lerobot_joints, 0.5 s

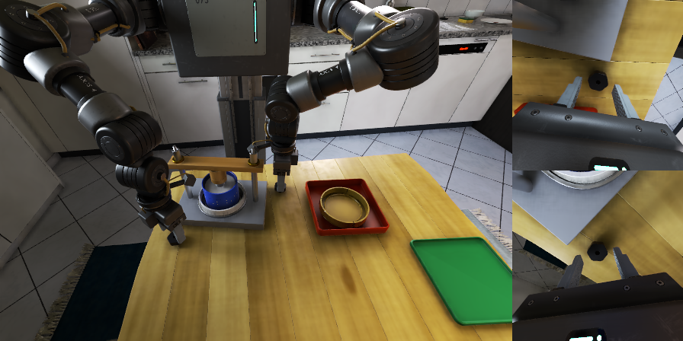R joints 91 10 -127 82 -53 7 18, 536 -140 816, 0 0 -100, 56 83 0, 56. L joints 86 17 -122 123 -64 -20 98, 346 151 815, 0 0 -100, -100 7 0, 56. Torso joints 754. Base. Camera 871 103 1324, -75 -4 -66, -3 100 -3
{"right_j1.pos": 91.0, "right_j2.pos": 10.3, "right_j3.pos": -127.4, "right_j4.pos": 82.2, "right_j5.pos": -53.2, "right_j6.pos": 6.6, "right_j7.pos": 17.6, "right_grip.pos": 51, "left_j1.pos": 85.7, "left_j2.pos": 17.3, "left_j3.pos": -121.6, "left_j4.pos": 123.2, "left_j5.pos": -63.6, "left_j6.pos": -20.4, "left_j7.pos": 97.9, "left_grip.pos": 51, "t1.pos": 753.9, "forward.pos": 0.0, "left.pos": 0.0, "turn_left.pos": 0.0}

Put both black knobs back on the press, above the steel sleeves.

{"right_j1.pos": 89.5, "right_j2.pos": 9.9, "right_j3.pos": -127.8, "right_j4.pos": 80.7, "right_j5.pos": -52.5, "right_j6.pos": 5.9, "right_j7.pos": 17.0, "right_grip.pos": 51, "left_j1.pos": 84.0, "left_j2.pos": 17.3, "left_j3.pos": -122.0, "left_j4.pos": 121.4, "left_j5.pos": -62.9, "left_j6.pos": -21.3, "left_j7.pos": 96.1, "left_grip.pos": 51, "t1.pos": 753.7, "forward.pos": 0.0, "left.pos": 0.0, "turn_left.pos": 0.0}
